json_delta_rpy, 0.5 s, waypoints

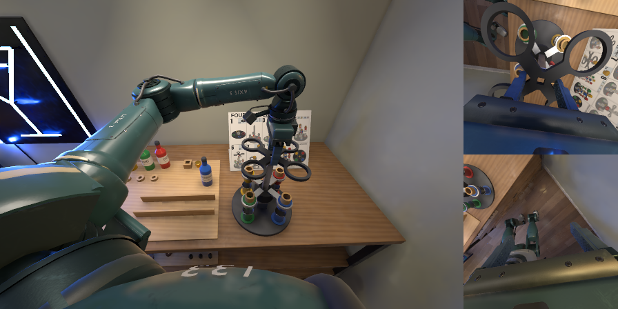R 310 -278 460, 0 0 -100, 0 -100 0, 110. L 482 115 289, 0 -1 -100, 89 46 0, 54. Base. Head 30 40. Camera 103 43 596, 66 38 -64, 50 -87 0

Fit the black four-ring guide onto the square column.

{"right": {"position": {"x": -0.1, "y": 0.0, "z": 0.0}}, "left": {"position": {"x": -1.0, "y": 1.4, "z": -13.3}, "grip": 0.44}, "base": {"forward": 0.0, "left": -0.1, "turn_left": 0.0}, "head": {"pan": -0.1, "tilt": 0.0}}
